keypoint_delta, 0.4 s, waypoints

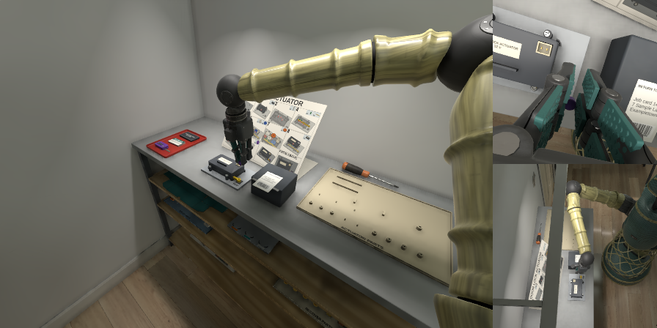R -9 371 606, 12 98 13, 77 -1 -63, 12. Base. Camera 490, 0 55 83, 100 0 0

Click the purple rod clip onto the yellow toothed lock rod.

R492551505507499494488500509 B500500500
